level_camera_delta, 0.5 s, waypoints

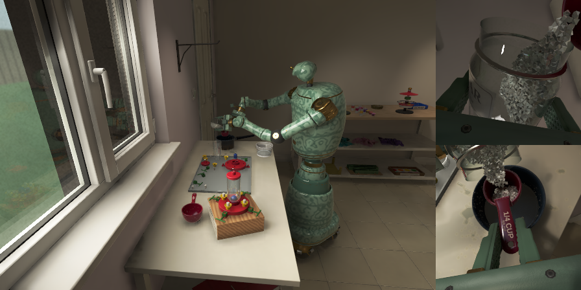R 94 565 1822, -49 82 -31, -53 0 85, 20. L -28 524 1750, -83 20 52, -10 87 -48, 78. Base. Camera 1525, -1 37 93, 100 4 0

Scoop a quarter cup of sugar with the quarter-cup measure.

R500500500500500500480 L503497502497500504490 B500500500
